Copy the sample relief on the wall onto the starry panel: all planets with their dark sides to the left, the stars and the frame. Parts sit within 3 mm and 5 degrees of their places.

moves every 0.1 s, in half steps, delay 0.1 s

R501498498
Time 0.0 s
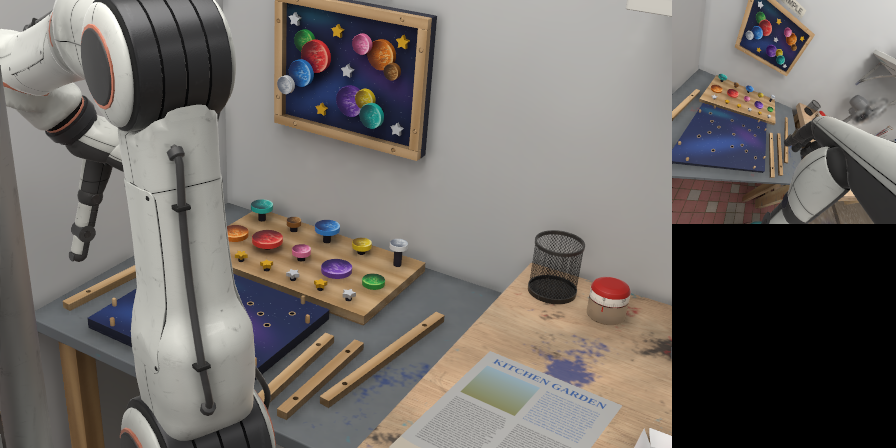C527 R439650527499600500584501555136t521485675i530648677m506649678r482650673l460647646e472556423

hold
R502498500i501500500m501500500r500485502l500497502
Ri503500500m502500500r501441491l502469509
Ri503500500m503500500r502417458l509424494
Rr503431425l510415454
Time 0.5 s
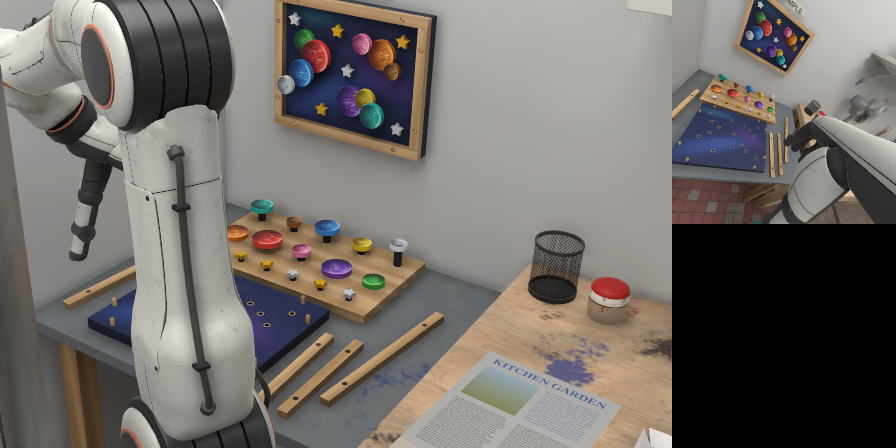C527 R440650527499600500584501555136t521485675i532648677m507649678r483606670l462625654e472556423

Rr502470436l506447436
Rl501486452
Rr501500492l500500482
Ri501498501r501500497l501502492
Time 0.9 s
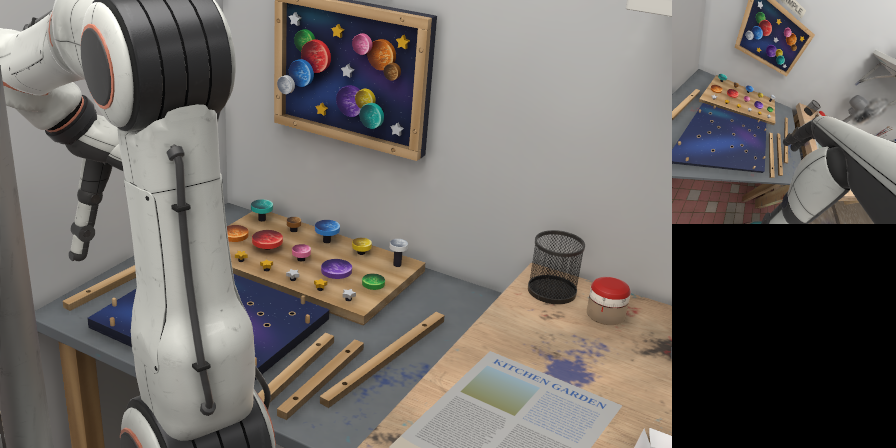C527 R439650527499600500584500555136t521484675i533648677m509649678r485557596l469554591e472556423

R509498504502498501500t500506501i501491501m500494500
R519496512502496501500t500511502i500486501m500488500
R540492527505490503500t500512501i500489500m500488500
R561490545507484502500t500512500i500490499m500488500
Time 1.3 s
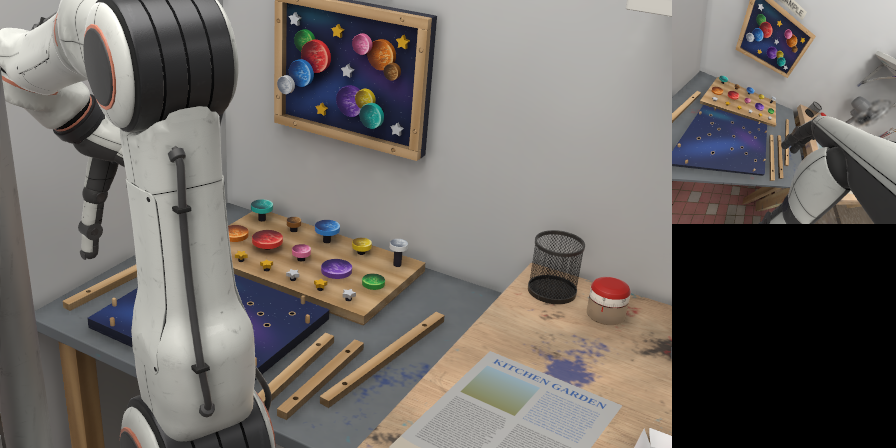C527 R442650529499600501582500557124t521493677i533636678m509640678r486557594l470555585e472556422

R576486555509482504500t500510500i500489500m500488500
R581486560512480505500t500511500i500488500m500488500
R585484561514478505500t500512500i500487500m500488500
R586484563514478505500t500510500i500495500m500489500
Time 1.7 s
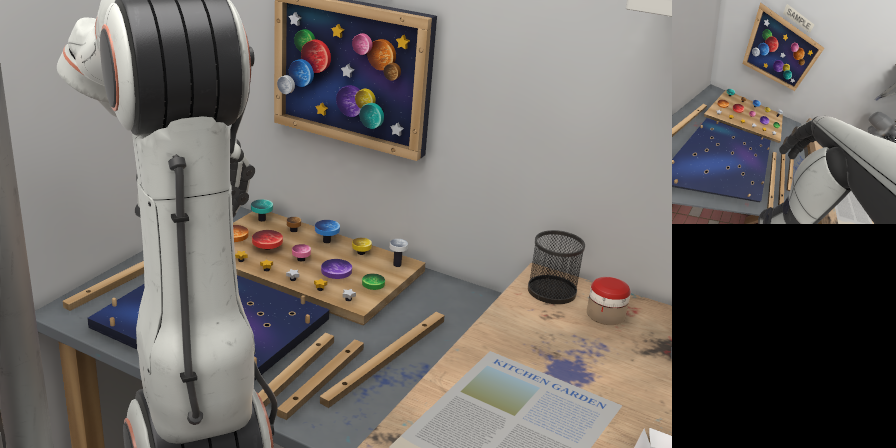C527 R458647542494600507573500568095t522507677i534622678m509625678r486557594l470555585e476556419

R583484562514480507500t500509500i500496500m500495500
R585486561514480507500t500503500i500498500m500496500
R585486561514480507500t500503500
R586484563512480507500t500502500i500498500m500497500r500500499l500500499
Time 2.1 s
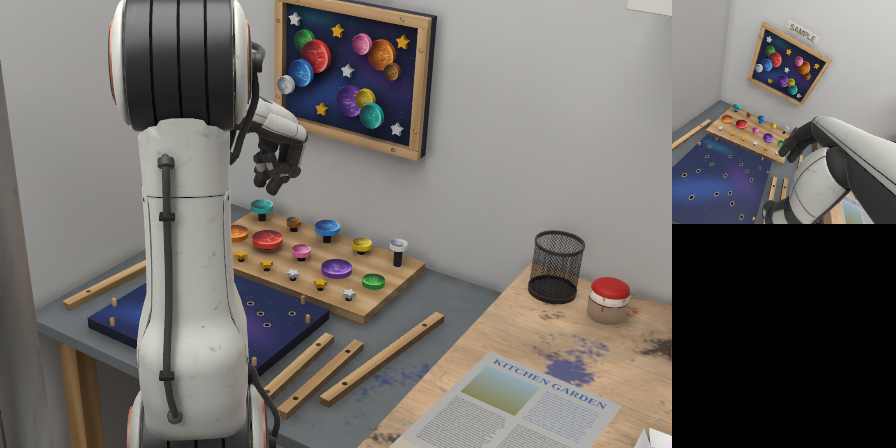C527 R475645556487598513561498580078t522516677i534616678m509616678r486557594l470555585e477556419

R583484562512482507500t500510499i500494500m500494499r500500496l500500496
R581484558512482507500t500501500i500501500m501500500r499500500l501500500
R578484555512484507500t500498500i500502500m500502500l500500501
R576486555512484507500r500500502l500500502
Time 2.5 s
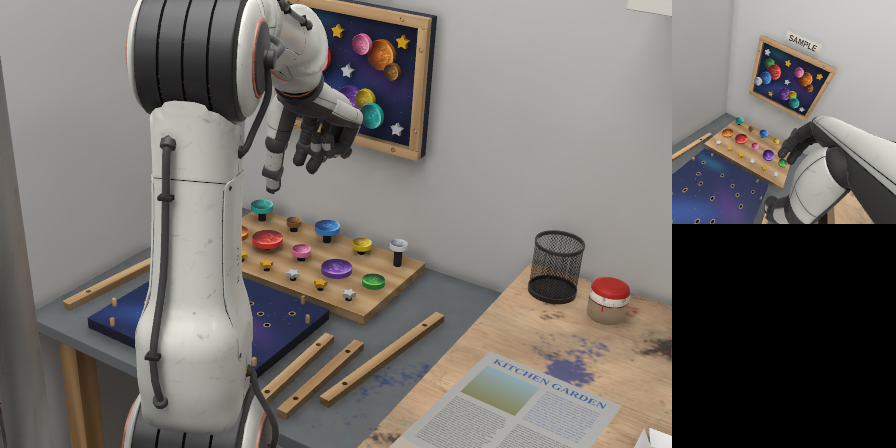C527 R492641570479597516548495588071t522521677i534613678m509613678r486557592l470555584e479557427

R573486554510484508500
R566488547508486506500
R551490539508488506500
R533492525507492504500
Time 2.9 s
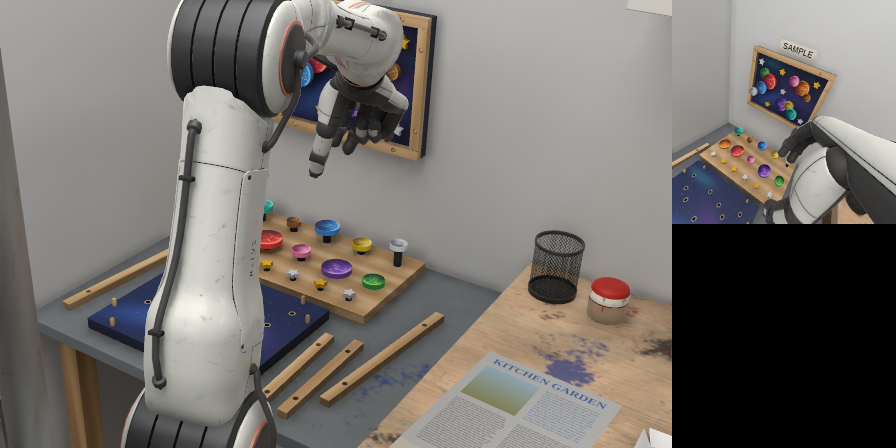C527 R507639582472594518536493593076t521518677i534615678m509615678r486557594l469555585e486561442

R520494514505496503500
R509496504
hold
hold
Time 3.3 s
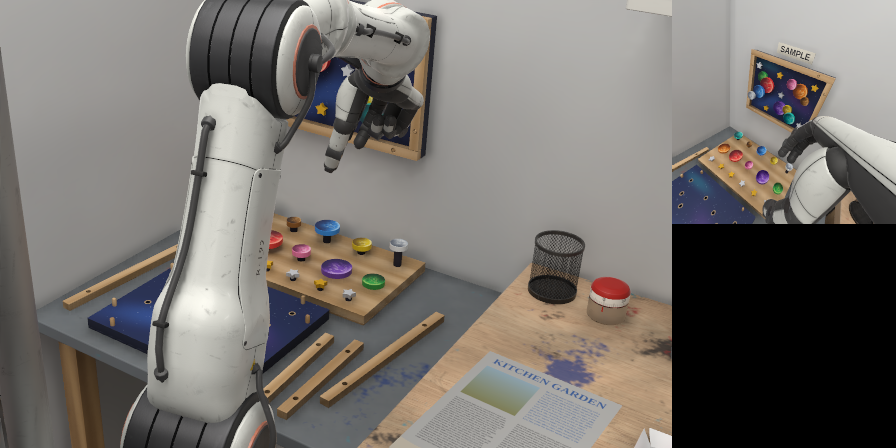C527 R510638585470594519534492594076t521518677i534615678m509615678r486557594l469555585e488562444

hold
hold
hold
R499496494
hold
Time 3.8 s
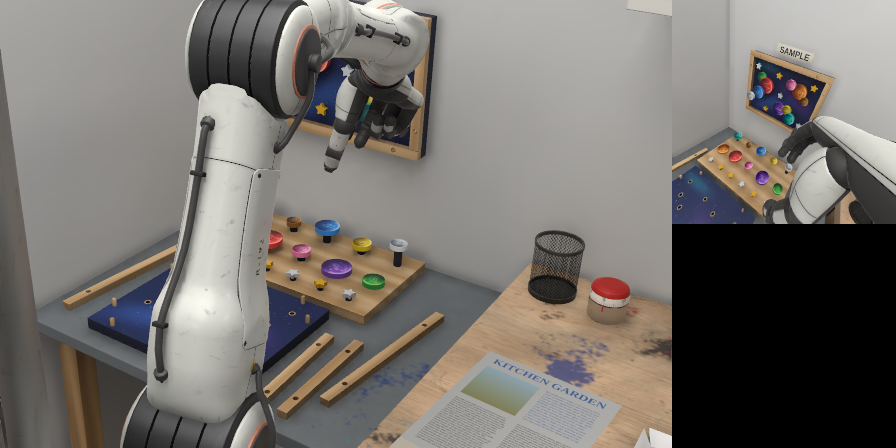C527 R510638585470594519535492593076t521518677i534615678m509615678r486557594l469555585e488561444

hold
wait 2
R503498495
R506498492 B500502502
R512498489500502500500 B500503504
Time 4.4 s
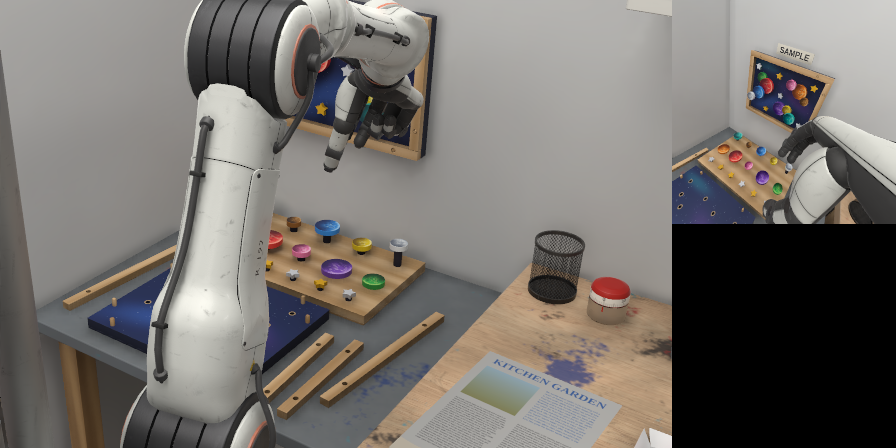C527 R510638584470594519535492593076t521518677i534615678m509615678r486557594l469555585e488561444

R516498488 B500504505
R521498485500502500500 B499505505
R524498482500504500500 B499507506
R526498479 B500508508
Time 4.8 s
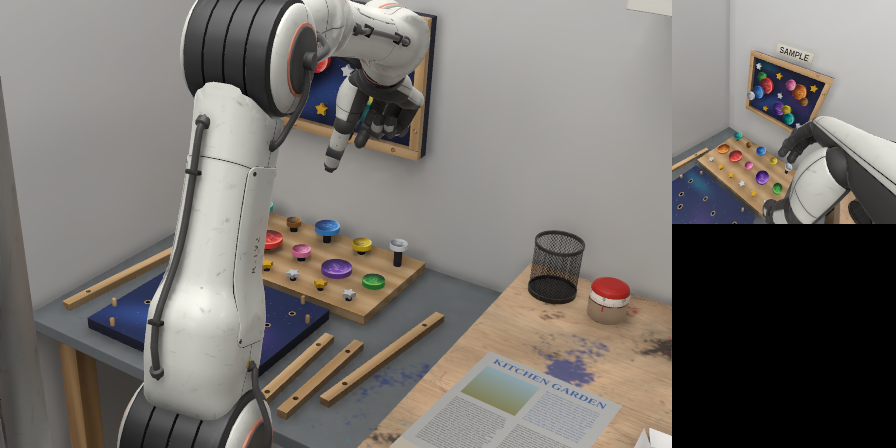C527 R510638584470593519535492593076t521518677i534615678m509615678r486557594l469555585e487561444

R532496478500504500500 B500508510
R537498475500504500500 B499509511
R539498473500504500500 B499510511
R543498471500504498500 B499511512
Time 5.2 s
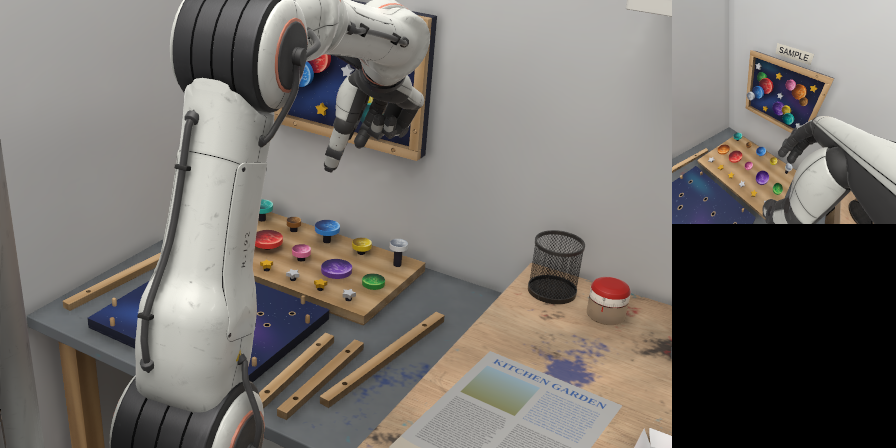C527 R510638584470593520535492593076t521518677i534615678m509615678r486557594l469555585e484560445

R547498468500506498500 B499512513
R549498466500506500500 B499513514
R553498464500506500500 B499514515
R555498462500506500500 B499514516
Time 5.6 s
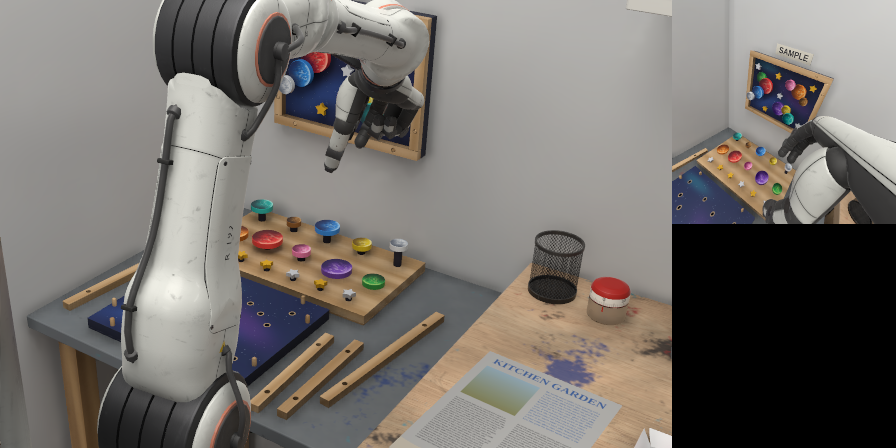C527 R510638584470593520535491593076t521518677i534615678m509615678r486557594l469555585e481560447

R557498461500506500500 B499515517
R559498459498506500500 B499515517
R561496460498508498500 B499516518
R564498458500508498500 B499517518
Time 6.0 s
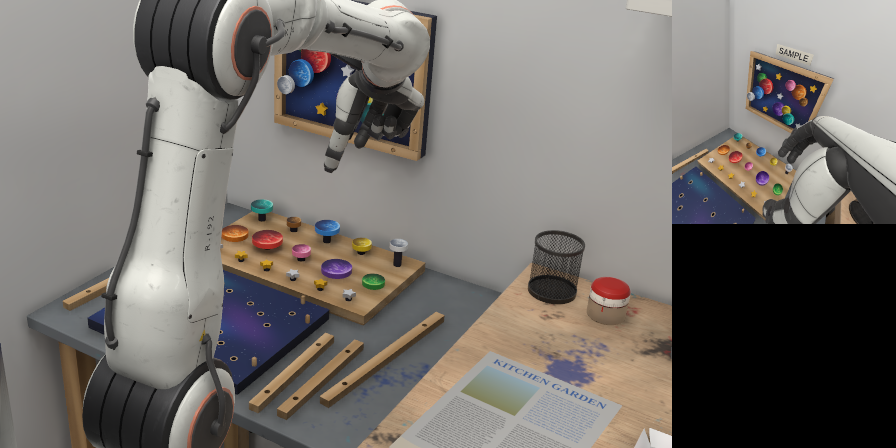C527 R510638584470593520535491593076t521518677i534615678m509615678r486557594l469555585e476559449

R562498457500508500500 B499517518
R564500456498508500500 B499517519
R565498457498506500500 B498517519
R565498456500506500500 B498517519
